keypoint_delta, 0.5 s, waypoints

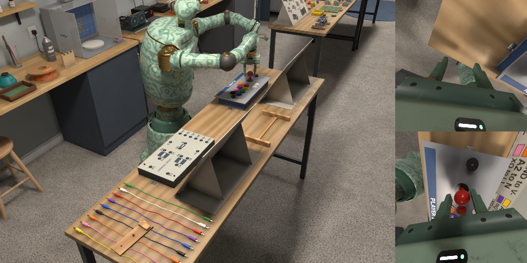R 262 937 1962, 0 100 0, 99 0 -15, 44. L 301 943 2198, -1 100 0, -24 0 -97, 60. Base. Camera 1035, -3 56 83, 100 5 0

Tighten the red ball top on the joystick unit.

R500499500530501435471500564 L500500500500500500500500500 B500500500
